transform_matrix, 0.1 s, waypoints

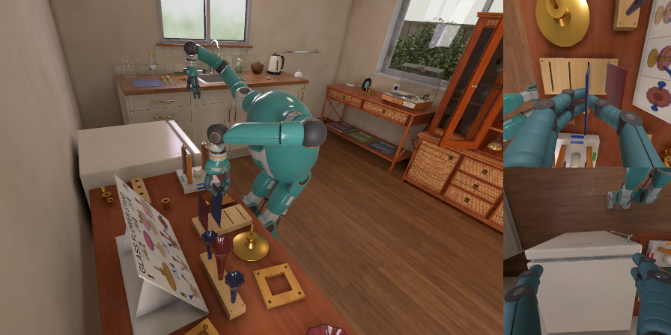R 324 -414 330, 0 0 -100, 0 100 0, 126, tips 0 -75 146, 12 74 147, -12 74 147. L 497 323 166, 0 0 -100, 100 -4 0, 0, tips 0 7 145, 12 -8 146, -12 -7 147. Base. Camera 818 1030 737, -47 -72 -51, -86 51 8
right matrix: -1.000 0.001 0.002 0.324 0.001 1.000 0.001 -0.414 -0.002 0.001 -1.000 0.330; gripper: 0.126; thumb: 0.000 -0.075 0.146; index: 0.012 0.074 0.147; middle: -0.012 0.074 0.147
left matrix: 0.045 0.999 0.003 0.497 0.999 -0.045 -0.002 0.323 -0.002 0.003 -1.000 0.166; gripper: 0.000; thumb: 0.000 0.007 0.145; index: 0.012 -0.008 0.146; middle: -0.012 -0.007 0.147
base: 0.000 0.000 0.000

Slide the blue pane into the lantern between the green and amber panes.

right matrix: -1.000 0.001 0.000 0.324 0.001 1.000 0.000 -0.415 0.000 0.000 -1.000 0.330
left matrix: 0.255 0.967 0.007 0.493 0.967 -0.255 0.013 0.298 0.014 0.004 -1.000 0.209; thumb: 0.000 -0.020 0.128; index: 0.012 0.014 0.135; middle: -0.012 0.015 0.134
